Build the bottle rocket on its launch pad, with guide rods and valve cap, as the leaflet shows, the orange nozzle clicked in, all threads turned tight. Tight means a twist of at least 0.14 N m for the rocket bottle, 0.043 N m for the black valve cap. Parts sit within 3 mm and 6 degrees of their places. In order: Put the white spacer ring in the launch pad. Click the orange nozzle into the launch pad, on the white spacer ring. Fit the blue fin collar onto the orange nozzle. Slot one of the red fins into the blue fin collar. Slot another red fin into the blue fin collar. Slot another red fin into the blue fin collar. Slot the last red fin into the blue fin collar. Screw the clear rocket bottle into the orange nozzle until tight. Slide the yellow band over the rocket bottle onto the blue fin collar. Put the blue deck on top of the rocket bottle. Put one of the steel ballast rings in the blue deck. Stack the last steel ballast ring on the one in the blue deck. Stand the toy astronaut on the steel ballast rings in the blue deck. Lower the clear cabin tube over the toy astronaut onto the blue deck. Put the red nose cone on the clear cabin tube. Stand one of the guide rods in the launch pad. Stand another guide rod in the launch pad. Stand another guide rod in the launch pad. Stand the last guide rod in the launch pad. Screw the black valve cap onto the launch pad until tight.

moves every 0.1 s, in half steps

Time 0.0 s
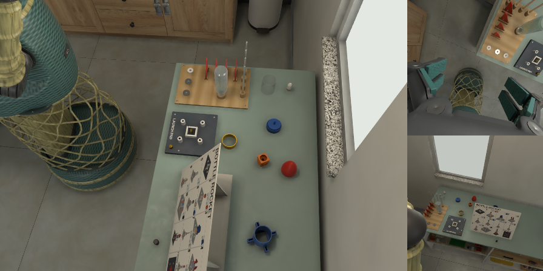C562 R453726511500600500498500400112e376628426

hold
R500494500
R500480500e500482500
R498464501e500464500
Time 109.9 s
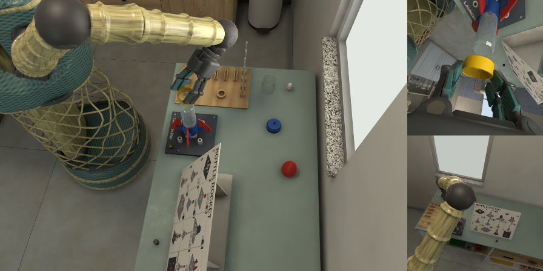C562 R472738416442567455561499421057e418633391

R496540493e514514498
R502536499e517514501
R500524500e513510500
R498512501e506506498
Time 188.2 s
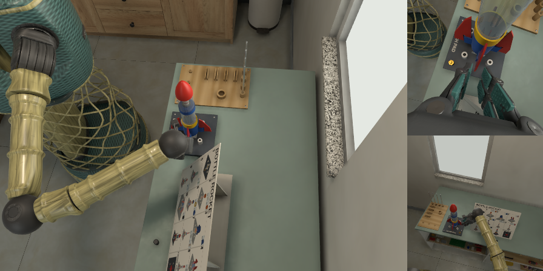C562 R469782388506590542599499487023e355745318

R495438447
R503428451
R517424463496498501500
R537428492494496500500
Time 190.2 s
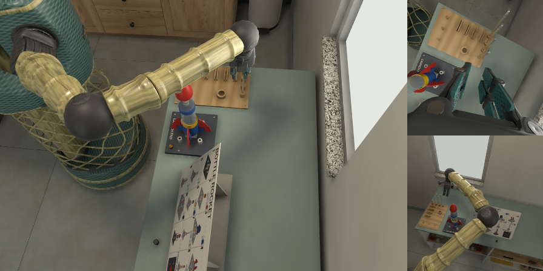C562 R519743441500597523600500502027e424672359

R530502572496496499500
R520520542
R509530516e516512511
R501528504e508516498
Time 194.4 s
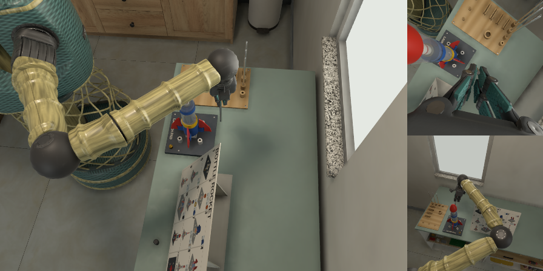C562 R502742413498598520599499517007e399686335

R418486443499494503500e428564446
R415490458499494503500
R434510471
R457528485499496503500
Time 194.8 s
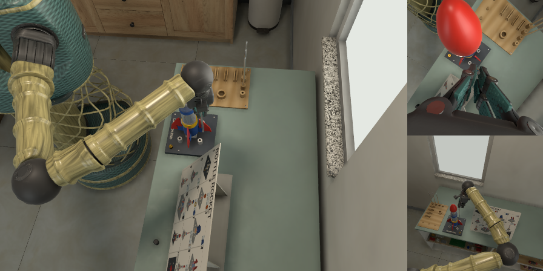C562 R484740400497598520598499521007e385700325

R480540496
R494544500
R500538500500500500500
R499530503
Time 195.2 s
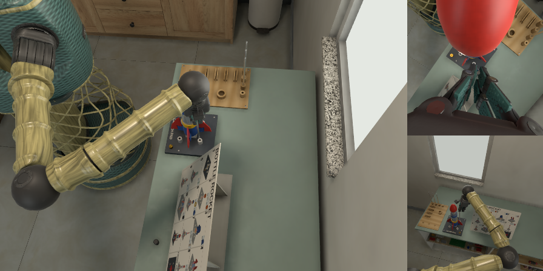C562 R481749399496598519597500523007e383705323

R499520503
R499512503
hold
hold
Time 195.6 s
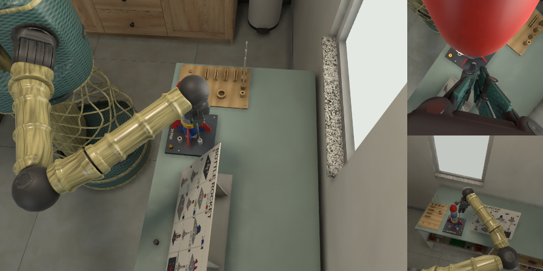C562 R481753399496598519597500522007e382706323

R500498500
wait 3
R501500502
R501504502
R500508500
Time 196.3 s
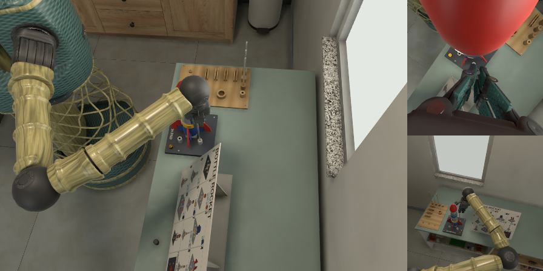C562 R482753399496598519597500523007e382706323

R500510500
R501510502
R499510503
R499510503
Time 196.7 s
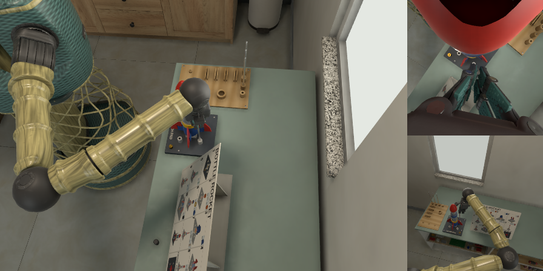C562 R482756399496598519597500523007e382706323

R498510501
R500510500
R501508502
R499506503
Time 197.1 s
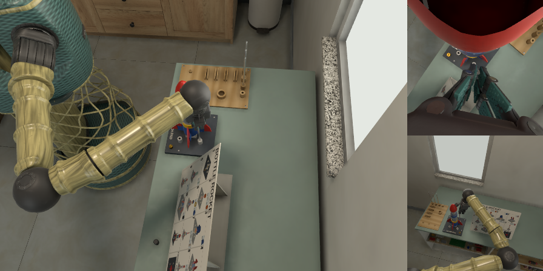C562 R482758399496598519597500523007e382707323

R499506503
R500504500502500499510
hold
R499498503500500500504
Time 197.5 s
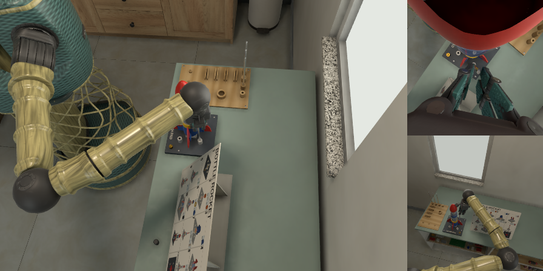C562 R482759399496598520597499523017e382708323

R499498503
hold
hold
R501500502500500500514
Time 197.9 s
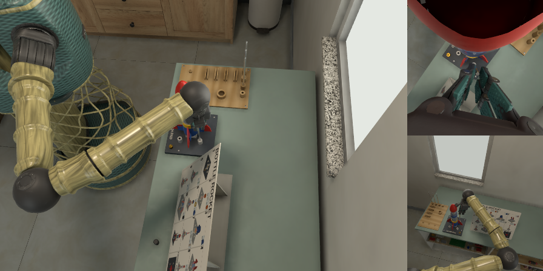C562 R482759399496598520597500523012e382707323

hold
R499498503
hold
hold
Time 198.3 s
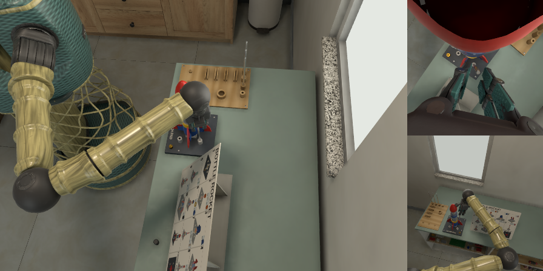C562 R482759399496598520597500523026e382707323

hold
hold
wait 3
R500482500
R500462500
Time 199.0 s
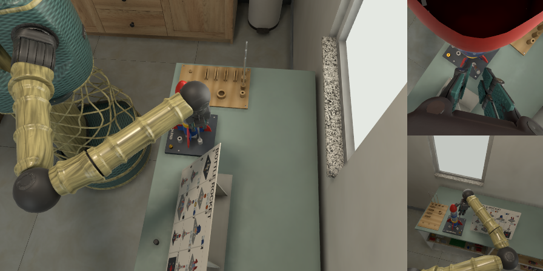C562 R482758399496598520597500523026e382707323

R503446503
R512440504500498500503
R543454509498494501503
R575472516498490501500e563432538
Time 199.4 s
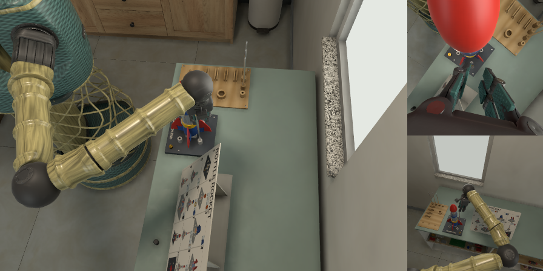C562 R486746400496598520597499525029e386700326

R595484526500486500500
R599492533499484498500
R590492550499484498500
R576492572499482498500e586450569
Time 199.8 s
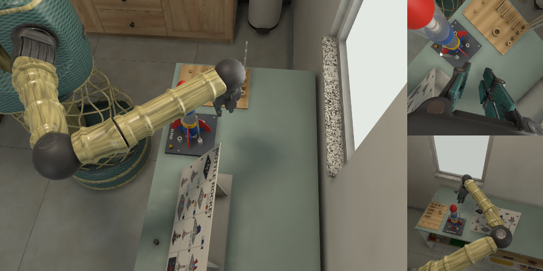C562 R506744407493598519593500536029e404684339

R559490590499482498500e576462566
R543492600499482498500e570466566
R534492603499480498500e564468565
R530492606499480498500e562474568
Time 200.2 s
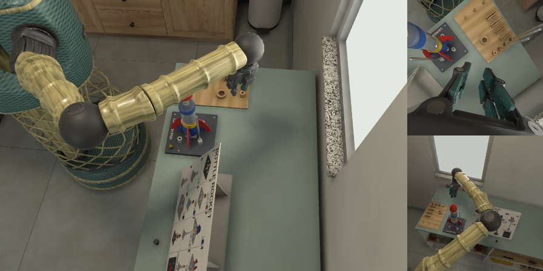C562 R517742428490598517587500549029e421676354

R530492606499482498500e561478571
R532492605502482499500
R532492603502482499500
R529494602502482499500
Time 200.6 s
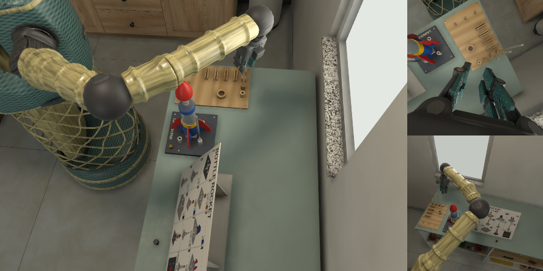C562 R524741451488598515579500561029e434671371

R524506587500484500500e548500564
R520518567500488500500
R512528536502494499500
R504530511
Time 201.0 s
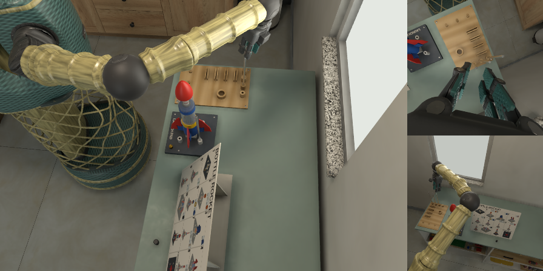C562 R529744466486598514573501568029e443672382

R500522500501500497500
R498514501
hold
hold
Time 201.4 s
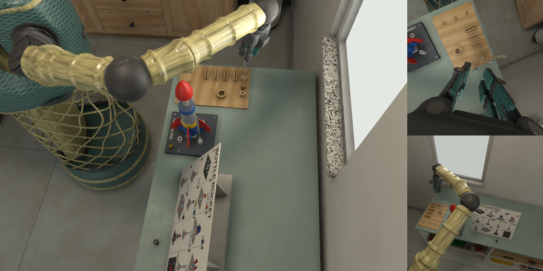C562 R529748466487598514573500568029e444673382

hold
hold
hold
R500512500
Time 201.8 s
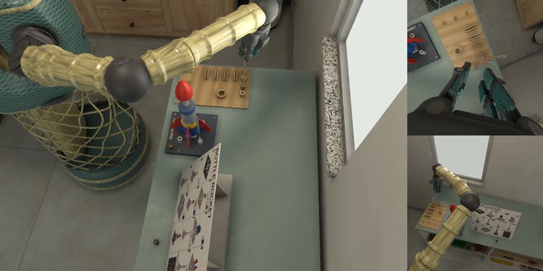C562 R529748466487598515573500568029e444673382

R500526500
R500538500
R500542500
R498540501e507522496
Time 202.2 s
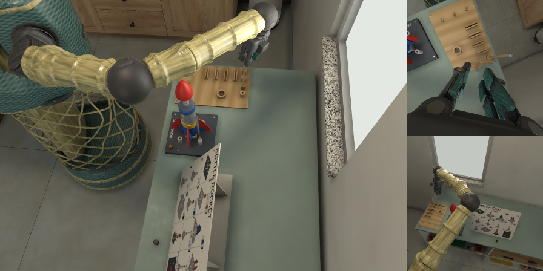C562 R529755466486598515573500568029e445675382

R498532501
R500524500
R501514502
hold
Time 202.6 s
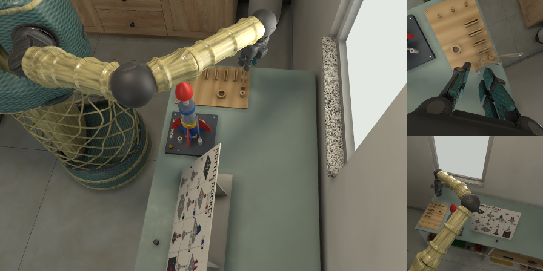C562 R529761466487598515573500568029e446678381

hold
R498498501500500500471
hold
hold
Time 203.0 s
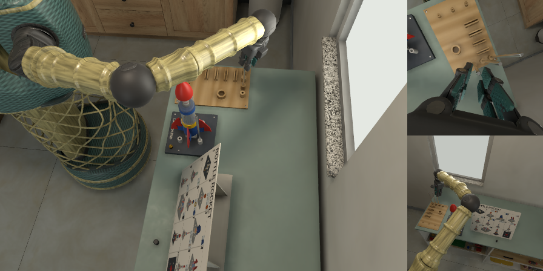C562 R529761466487598515573500568023e446678381

hold
hold
hold
R501486502
R501470502
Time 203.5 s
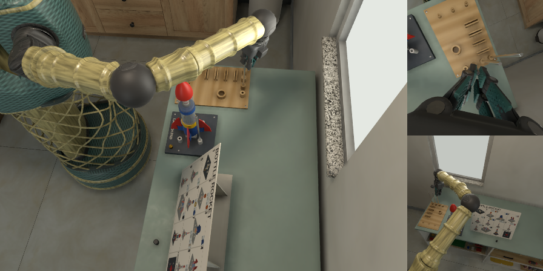C562 R529761466487598515573500568007e446678381

R498462501
R496460499
R491458492500494500500
R484456482500486500500
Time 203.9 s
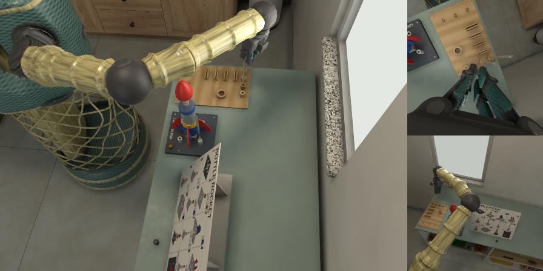C562 R528752465487598514572500569007e443674381

R466464467499476498500e474494464
R450476455499466498500e465500450
R443484447497460499500e461504445
R444486445497460499500
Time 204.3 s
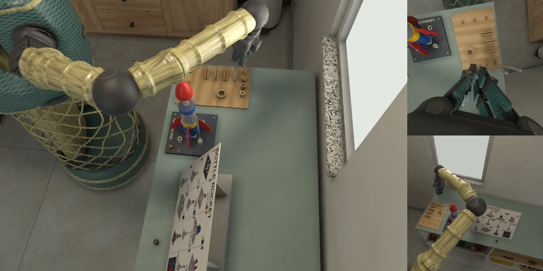C562 R519746456486598510554499584007e436674371

R444486445498460501500
R442486445498460501500
R443488447498460501500
R443488447499458503500e459516452
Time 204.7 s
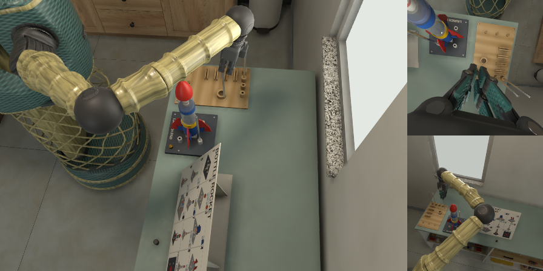C562 R508743445485599506530499595007e426675359

R445488447499460503500e459520452
R444486445499460503500e458518455
R442486445497458505500e456518455
R445490448497460505500
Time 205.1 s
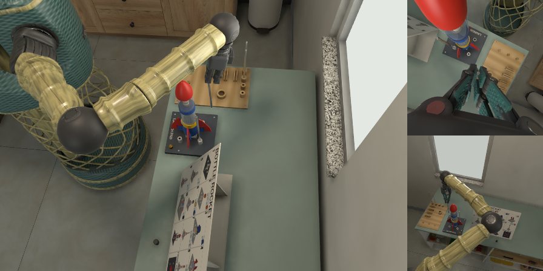C562 R496740433483598500500500600007e417679349

R455506458499468504500
R467524471499478504500
R482538485499488503500
R495544497
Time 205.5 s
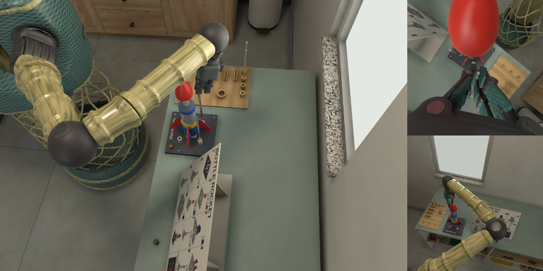C562 R487744424481598495478500598007e411684343

R499540503
R501532502
R500522500
R498512501
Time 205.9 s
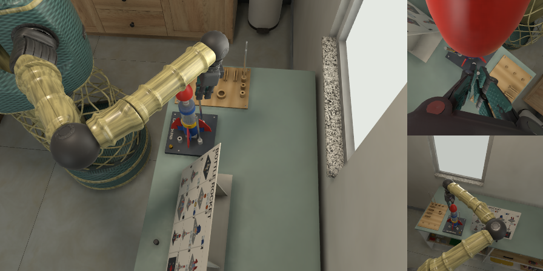C562 R487752424480598495478501598007e412686343

R499504503
hold
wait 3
R501500502
R501504504
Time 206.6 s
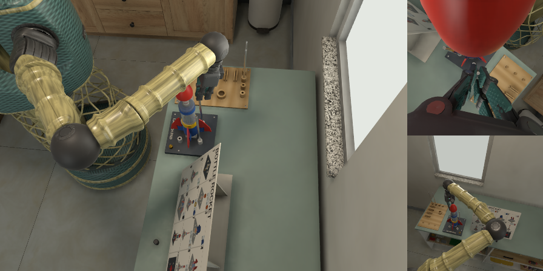C562 R487753424481598495478501598007e412686343

R501508504
R501510502
R498510501
R498510501e501512496
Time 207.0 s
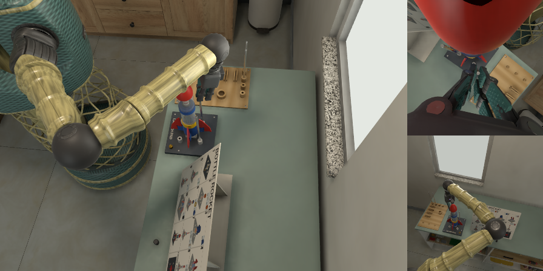C562 R487755424481598495478501598007e413686343

R500510500
R500510500
R499508503
R499508503
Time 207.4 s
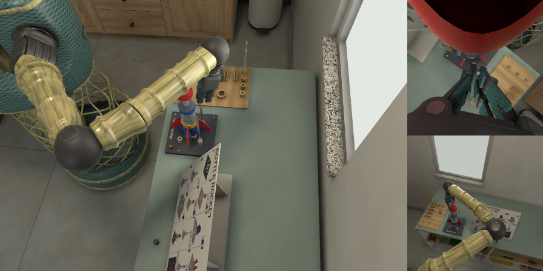C562 R487757424481598495478501598007e413688342

R499508503
R501506502
R500504500500500500510
hold
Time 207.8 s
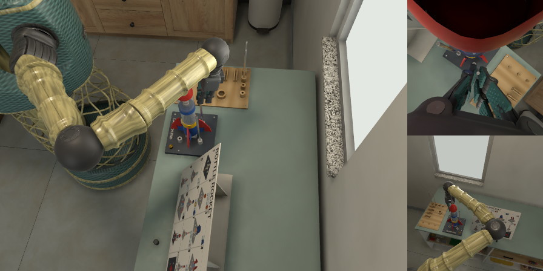C562 R487759424481598495478501598011e413689343

hold
R499498503
hold
hold
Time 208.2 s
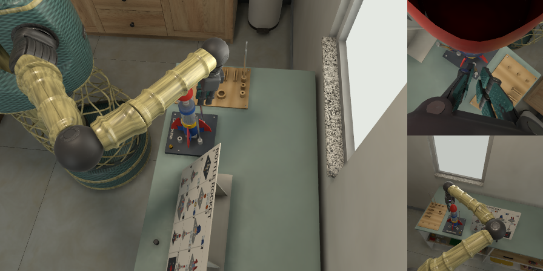C562 R487759424481598495478501598017e413689343

hold
R500500500500500500495
hold
hold
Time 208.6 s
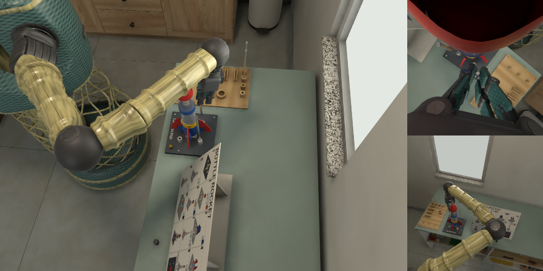C562 R487759424481598495478500598012e413689342

R499498503500500500514
hold
hold
hold
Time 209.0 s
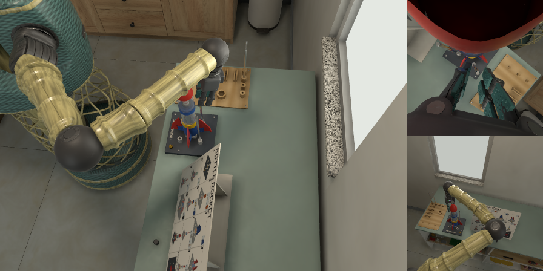C562 R487759424481598495478500598026e413689342

hold
hold
hold
hold
hold
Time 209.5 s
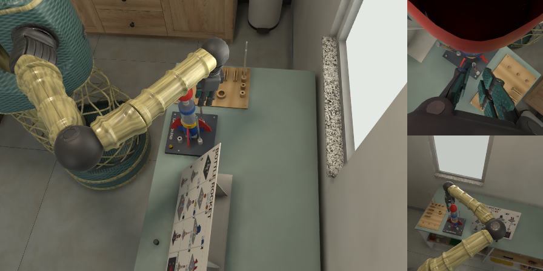C562 R487759424481598495478500598026e413689342

hold
R498484501
R499464503
R501448504
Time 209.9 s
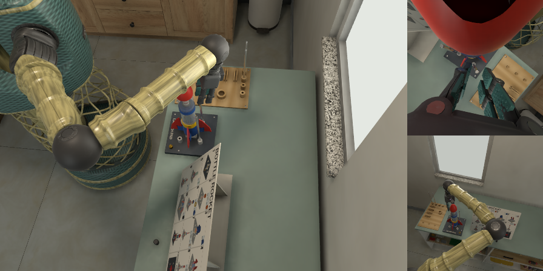C562 R487754425481598495478500598026e413687343

R505442509500504500503
R521452527499516498500
R538468544499526498500e535474535
R546482557499532498500e544476545
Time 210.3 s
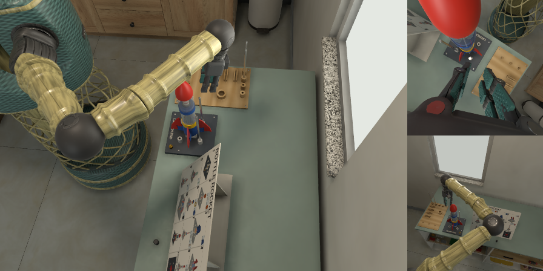C562 R493745431481598498492501600029e416682347

R549492560499534498500e545474548
R550492562499536498500e544474551
R550492564501536497500e544478551
R550494564501536497500e542480551
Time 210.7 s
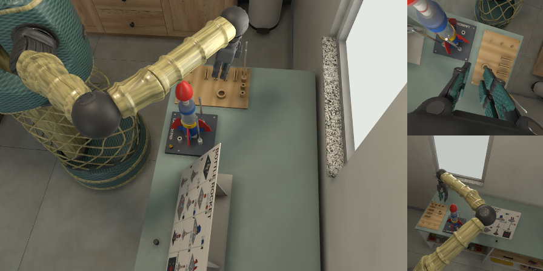C562 R503744443482598502515501599029e426676358

R552492563501536497500e540480552
R552494561501536497500e538484553
R552494561501538497500e536486553
R550492564502538499500e537486555
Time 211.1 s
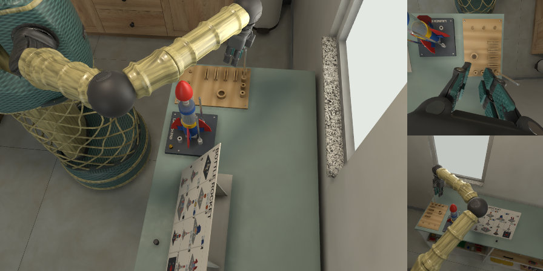C562 R515742458484598508545500589029e435672371

R550492562502536499500e537488555
R552494563502536499500e536490558
R549496560503536501500e533494556
R542508551503530501500e529498550
